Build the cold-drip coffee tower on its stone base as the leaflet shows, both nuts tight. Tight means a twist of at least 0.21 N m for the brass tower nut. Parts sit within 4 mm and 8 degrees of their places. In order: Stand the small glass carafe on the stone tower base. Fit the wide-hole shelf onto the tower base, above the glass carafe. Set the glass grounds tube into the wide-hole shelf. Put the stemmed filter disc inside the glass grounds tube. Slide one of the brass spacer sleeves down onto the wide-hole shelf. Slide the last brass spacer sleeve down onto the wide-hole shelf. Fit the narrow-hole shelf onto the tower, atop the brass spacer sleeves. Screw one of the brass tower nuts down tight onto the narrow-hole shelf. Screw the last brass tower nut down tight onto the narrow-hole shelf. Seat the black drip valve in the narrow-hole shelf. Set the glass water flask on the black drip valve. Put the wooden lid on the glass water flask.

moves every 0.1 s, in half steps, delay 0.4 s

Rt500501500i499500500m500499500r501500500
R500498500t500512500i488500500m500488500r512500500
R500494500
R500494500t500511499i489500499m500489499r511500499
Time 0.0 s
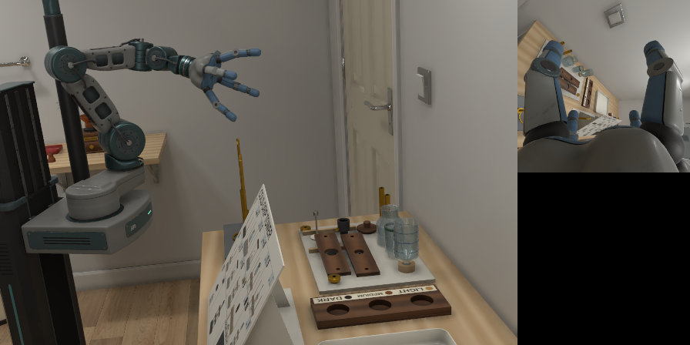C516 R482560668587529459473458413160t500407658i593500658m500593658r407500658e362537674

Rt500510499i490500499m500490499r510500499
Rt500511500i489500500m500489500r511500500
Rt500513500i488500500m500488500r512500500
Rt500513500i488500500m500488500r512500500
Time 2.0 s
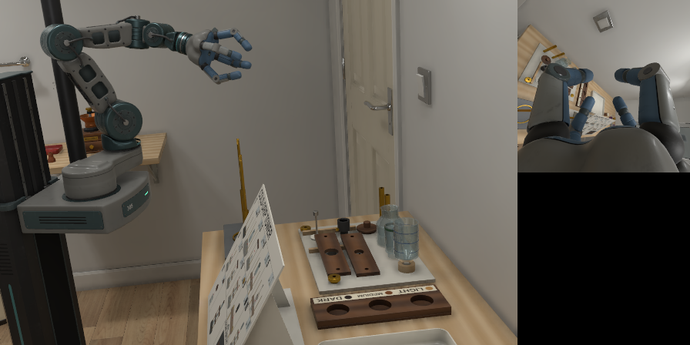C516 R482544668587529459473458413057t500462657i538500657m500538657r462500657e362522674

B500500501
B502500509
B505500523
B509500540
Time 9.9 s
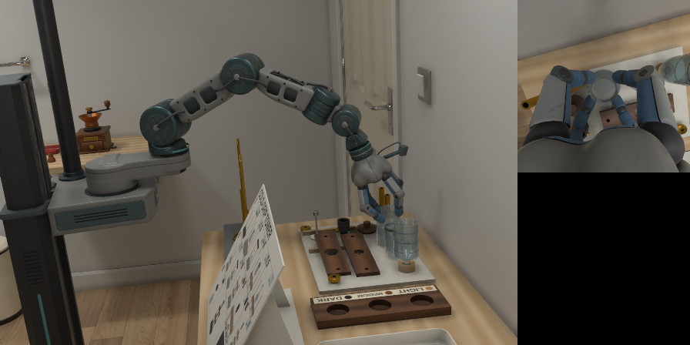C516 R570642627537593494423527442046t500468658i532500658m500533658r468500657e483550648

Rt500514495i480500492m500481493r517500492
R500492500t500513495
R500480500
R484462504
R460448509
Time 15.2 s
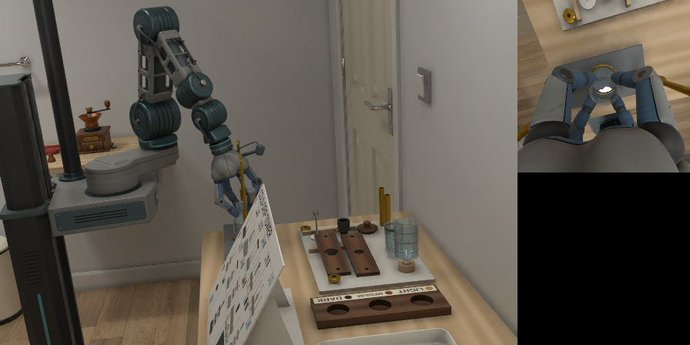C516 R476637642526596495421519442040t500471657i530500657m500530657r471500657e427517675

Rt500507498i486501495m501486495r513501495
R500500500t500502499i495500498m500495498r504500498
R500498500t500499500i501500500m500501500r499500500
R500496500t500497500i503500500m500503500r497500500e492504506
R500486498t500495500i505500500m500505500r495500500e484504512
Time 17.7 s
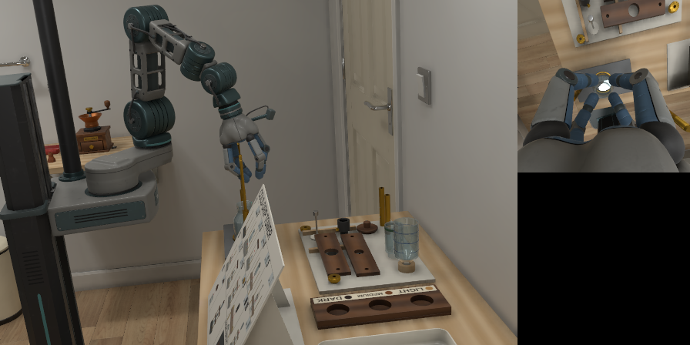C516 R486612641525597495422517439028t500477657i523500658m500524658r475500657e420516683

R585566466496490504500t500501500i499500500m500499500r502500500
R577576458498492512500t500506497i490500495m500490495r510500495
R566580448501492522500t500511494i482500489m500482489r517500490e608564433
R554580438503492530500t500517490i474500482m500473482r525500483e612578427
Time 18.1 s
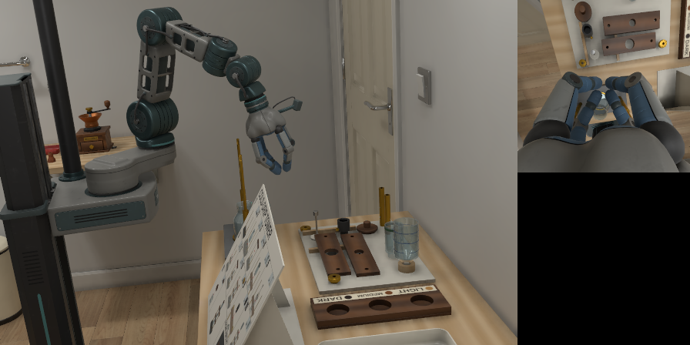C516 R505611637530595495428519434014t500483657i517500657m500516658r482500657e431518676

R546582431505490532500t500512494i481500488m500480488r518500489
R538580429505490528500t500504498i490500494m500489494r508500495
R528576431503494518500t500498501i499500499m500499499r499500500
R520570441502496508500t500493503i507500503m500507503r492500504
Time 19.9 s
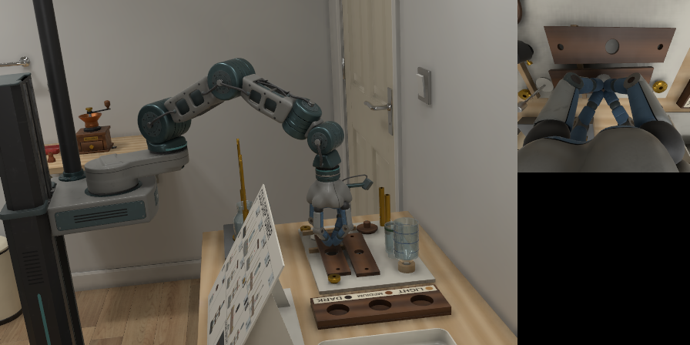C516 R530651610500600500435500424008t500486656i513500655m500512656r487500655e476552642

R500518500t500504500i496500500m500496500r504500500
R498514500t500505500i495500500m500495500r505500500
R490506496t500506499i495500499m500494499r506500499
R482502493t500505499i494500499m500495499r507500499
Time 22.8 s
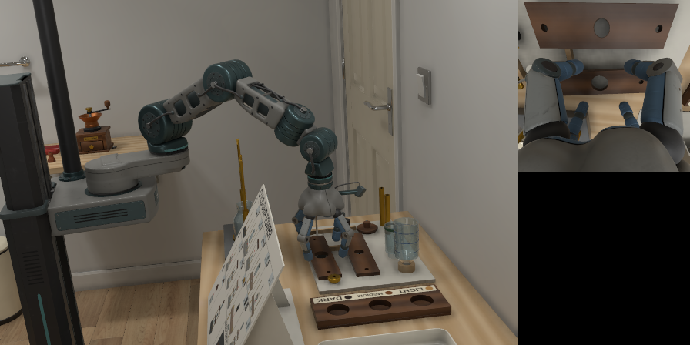C516 R524653604499600508435505424097t500442658i558500657m500558658r442500658e474552635

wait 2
R498508498500496500500
R496518498500492500500
R496528498500492500500
R498530500
R500526500
R500520500
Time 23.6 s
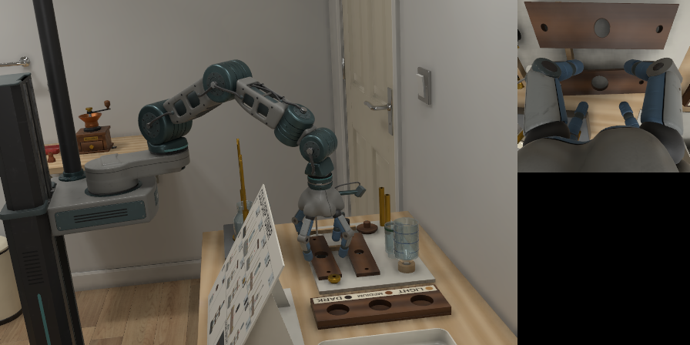C516 R524653604499600508435505424096t500443658i558500657m500558658r442500658e474552635

R502510500
R500504500
Ri501500500
hold
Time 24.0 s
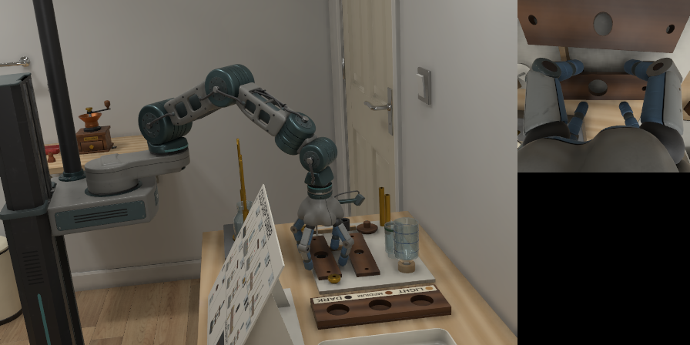C516 R523659604499600508438505422096t500443658i558500657m500558658r442500658e475555634

hold
hold
hold
Rt500505500i495500501m500495500r505500500
Ri495500500
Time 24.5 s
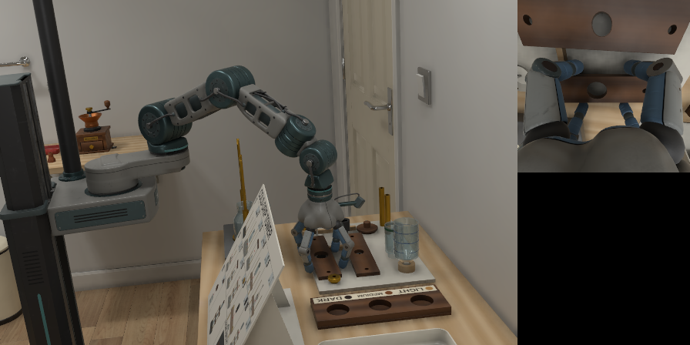C516 R524660604499600507438505422096t500443658i557500657m500558658r442500658e475555633

Rt500505500m500495500
Rt500505500i495500500m500495500r505500500
Rt500505500i495500500m500495500r505500500
Rt500505500m500495500r505500500
Rt500499500i495500500m500499500r500500499
Rt500499500r499500500
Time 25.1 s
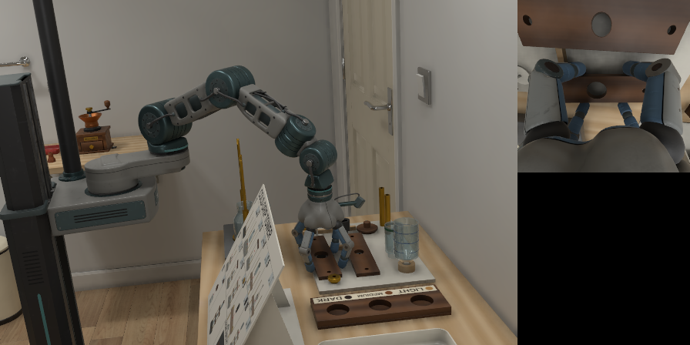C516 R524660604499600507438505422087t500448658i554500657m500553658r446500658e475555633

Rt500503499i497500500m500496499r504500499
Rt500510498i489500498m500487497r514500498
Rt500516497i480500496m500479495r523500495
Rt500516496i477500495m500476494r524500494
R502496502
R502488502
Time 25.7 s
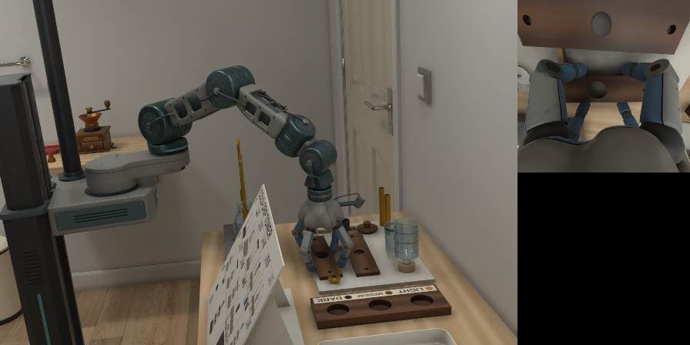C516 R524660604499600507438505422082t500450657i552500657m500551658r448500657e475555633

R500478500t500514497i481500496
R498472498
R500468500
R500468500e492492510
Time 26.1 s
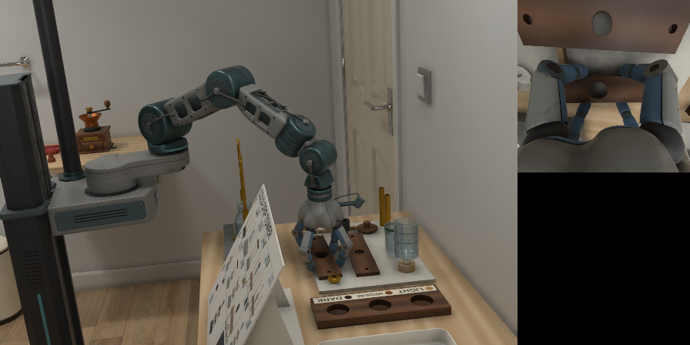C516 R524660604499600507438505422078t500452657i549500657m500549657r450500657e475555633

R500474500e494494508
hold
hold
hold
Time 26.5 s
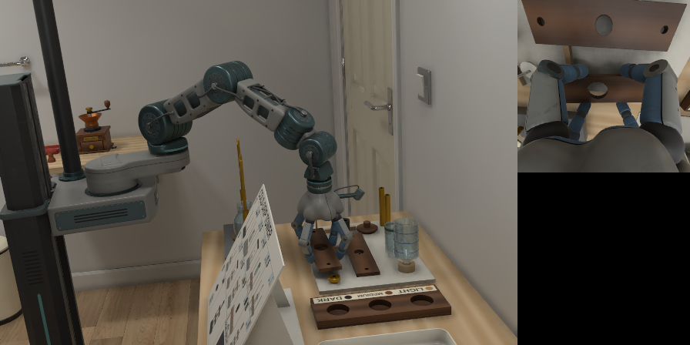C516 R524654604499600507438505422078t500452657i549500657m500549657r450500657e474552634

hold
R500498500m499477494
Rm499477494
Rm499477494
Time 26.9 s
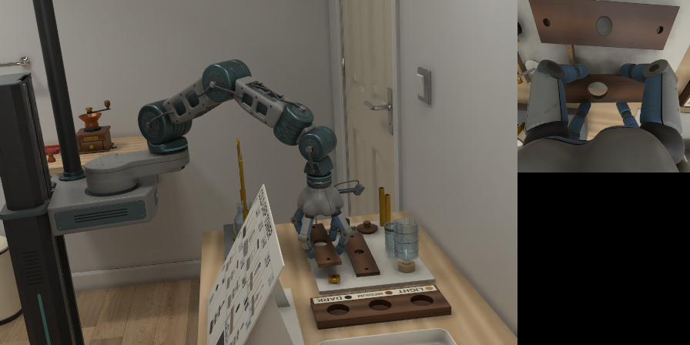C516 R524652604499600508438505422078t500452657i549500657m500549657r450500657e473552635

R500500500m498477494
Rm498477494
Rm498477494
R498496502m498477494
R494478508m498477494
R486456516m498477494
R475430525m498477494
R465412535m498477494
R461402541500502502500m498477494
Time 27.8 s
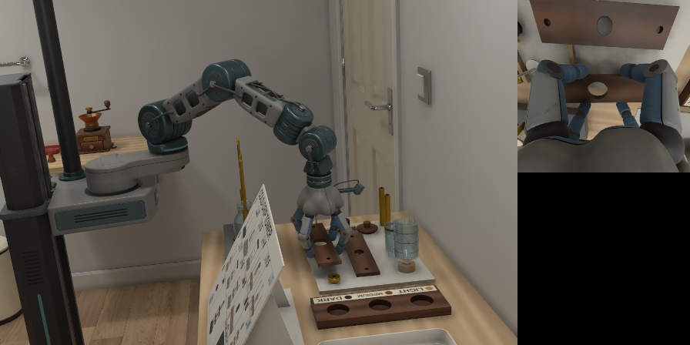C516 R523651604499600508438505422078t500452657i549500657m500549657r450500657e473551635

R461400545m498477494
R463400543498502502500m498477494
R463398543m497477494
R461398545498502502500m497477494
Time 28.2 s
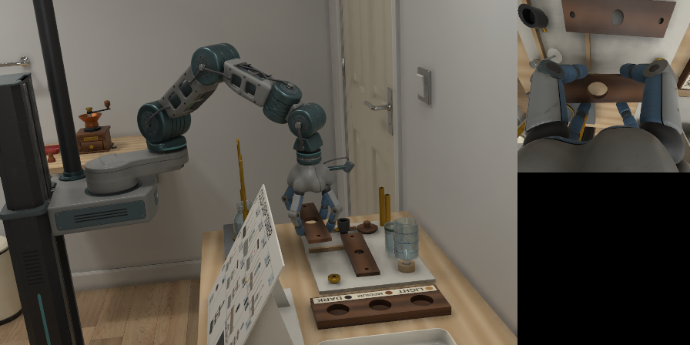C516 R518636610499600507438505422078t500452657i549500657m500549657r450500657e467542642

R459402545496502502500m497477494
R453404547496502502500m497477494
R447408548498504502500m497477494
R437418548498504502500m497477494
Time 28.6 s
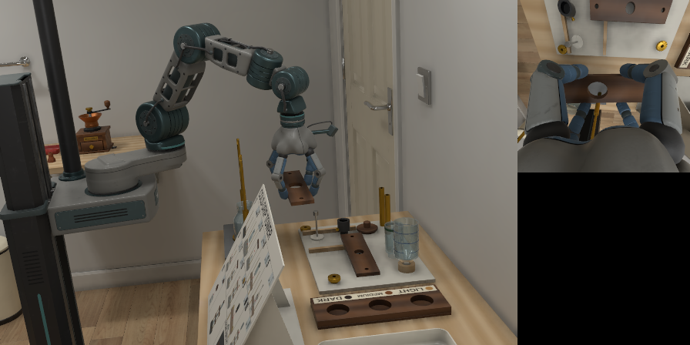C516 R510615619499600506437504422078t500452657i549500657m500549657r450500657e456529653

R427432548496502502500m497477494
R415452546496502502500m497477494
R409474543i480500495m497477494
R421496532498502502500m497477494
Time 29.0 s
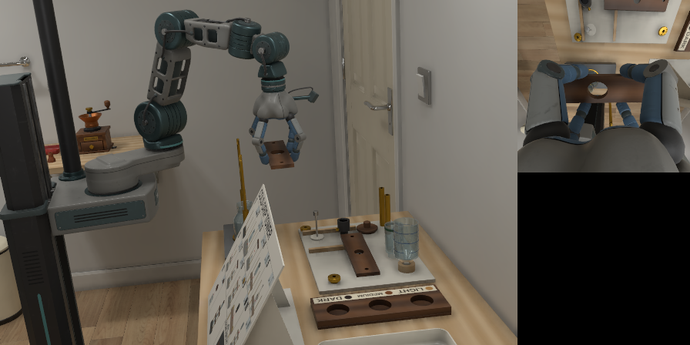C516 R500596629499600503435502424078t500452657i549500657m500549657r450500657e443520665

R441510522498502502500m496477494
R470518511m496477494
R490520504m496477494
R498514498m496477494
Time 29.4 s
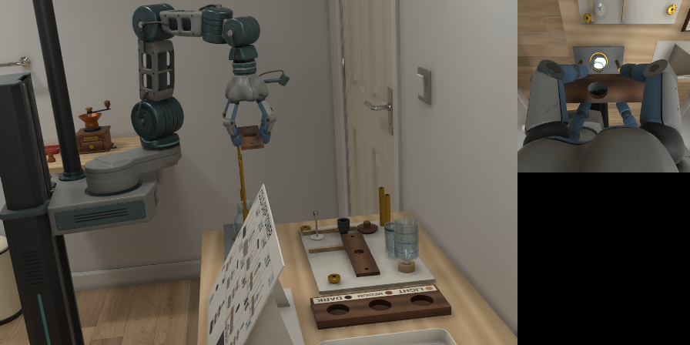C516 R482588638500600500434500424078t500452657i549500657m500549657r450500657e426515678

Rm496477494
R500500500m496477494
Rm496477494
Rm496477494
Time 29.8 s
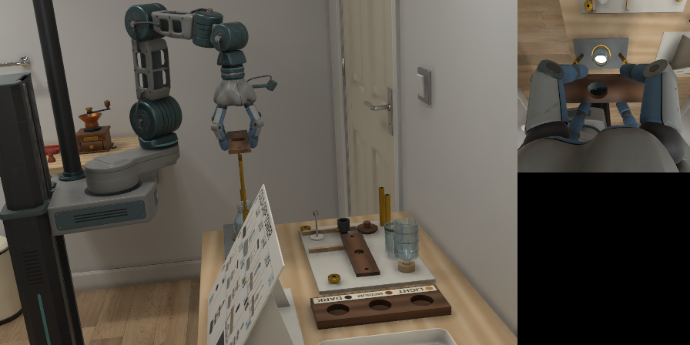C516 R476591640499600499434499425078t500452657i549500657m500549657r450500657e420515683

Rm496477494
Rm496477494
Rm496477494
Rm496477494
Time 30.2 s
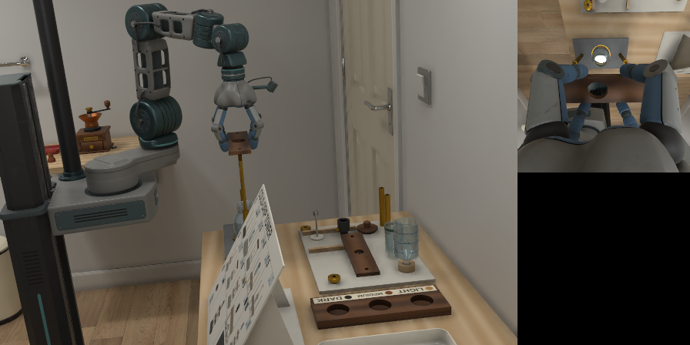C516 R476591640499600499434499425078t500452657i549500657m500549657r450500657e421515683

R500502500i481500495m496477494
R500504500m496477494
R500508500i481500496m496477494
R500510500m496477494
R500508500m496477494
R500506500m496477494
R500506500m496477494
Rm496477494
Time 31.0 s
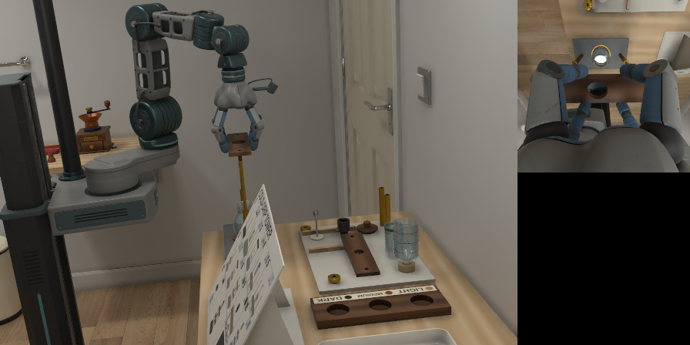C516 R476593640499600500434499425078t500452657i549500657m500549657r450500657e421515683

Rm495477494
Rm495477494
Rm495477494
Ri482500496m495477494
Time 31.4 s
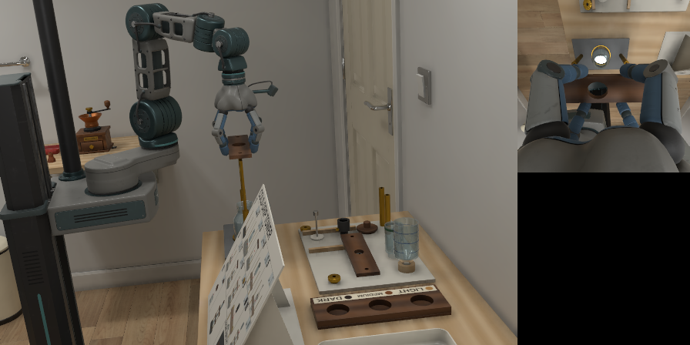C516 R477594640499600499434499425078t500452657i549500657m500549657r450500657e421515683

Rm495477494
Rm495477494
Rm495477494
R500502500m495478494
R500512498m495478494
R498526498m495478494
R500538500m495478494
R500544500m495478494
R500548500m495478494
R498550500m495478494
R500550500m495478494
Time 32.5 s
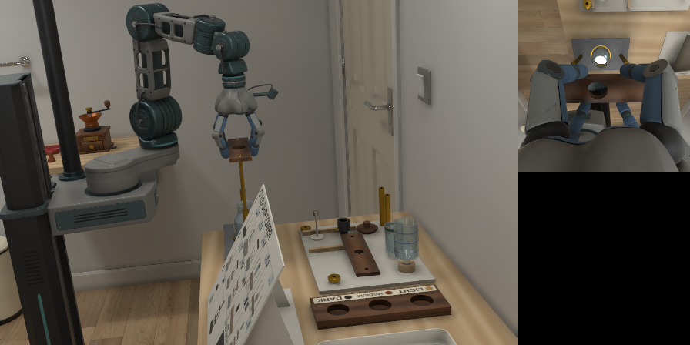C516 R476597640499600500434499425078t500452657i549500657m500549657r450500657e422515682

R500550500m495478494
R500550500m495478494
R500550500m495478494
R500550502m495478494
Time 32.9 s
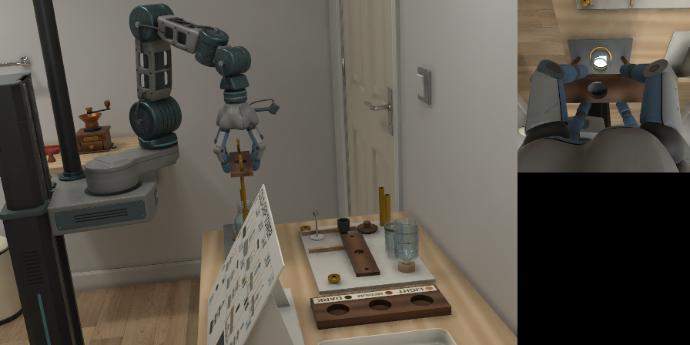C516 R476607640499600500434499425078t500452657i549500657m500549657r450500657e424515680

R500548500m495478494e516512490
R500544500m495478494
R498538500i483500496m495478494
R500528500m494478494
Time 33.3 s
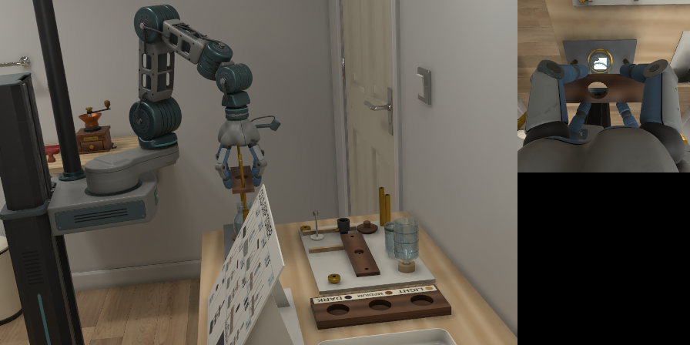C516 R476618640499600500434499425078t500452657i549500657m500549657r450500657e428516677

R500518500m494478494
R500508502m494478494
Rm494478494
R500500500m494478494
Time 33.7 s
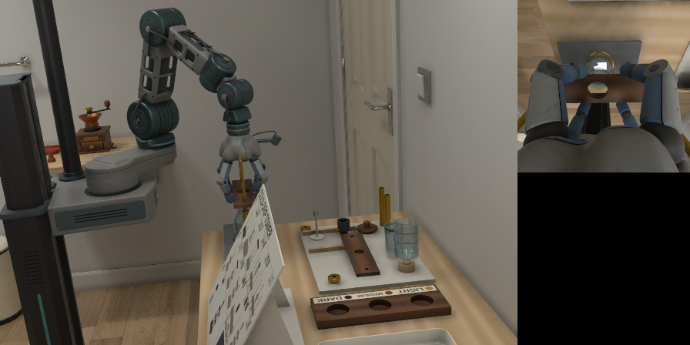C516 R476627640499600500434499425078t500452657i549500657m500549657r450500657e432518675

Rm494478494
Rm494478494
Rm494478494
Rm494478494
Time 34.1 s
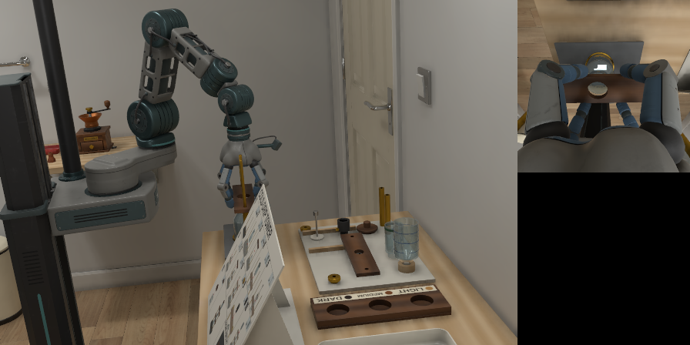C516 R476630640499600499434499425078t500452657i549500657m500549657r450500657e433519674

Rm494478494
Rm494478494
Rt500507499i491500499m497489498r512500498
R500498500t500501500i499500500m500499500r501500500
Rt500498500i502500500m500502500r498500500
R500498500t500496500i504500500m500504500r496500500
R500492500t500492500i507500500m500507500r493500500
R500480500t500492500i508500500m500508500r493500500
R500472500i505500500m500505500r495500500
R500466500t500498500i502500500m500502500r499500500
R500472500
R500484500
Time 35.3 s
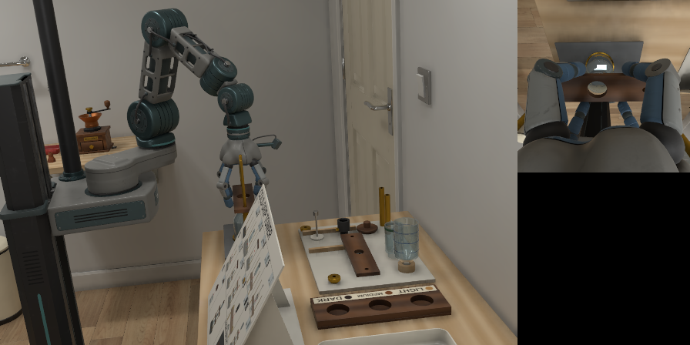C516 R476628640499600500434499425090t500446657i555500657m500554657r445500657e433519674

hold
hold
hold
hold
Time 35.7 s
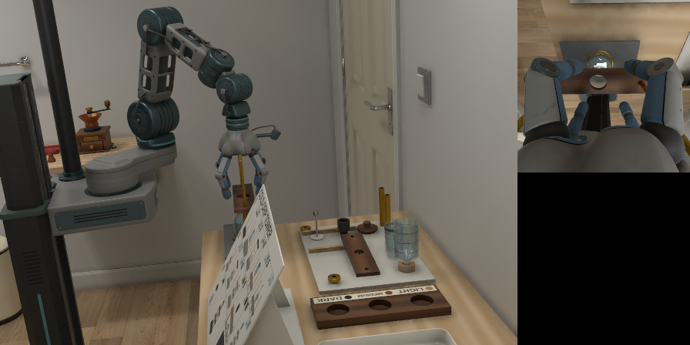C516 R476622640499600499434499425097t500442657i558500657m500558657r442500657e430517677

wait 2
R506480504t500512500i488500500m500488500r512500500
R514458508500498496500
R526436515500494490500t500512500i488500500m500488500r512500500
R535424519502492484500t500503500i497500500m500497500r503500500
R550420517503492474500t500504499i493500499m500493499r507500499
R560430510503492468500t500504500i496500500m500495500r505500500
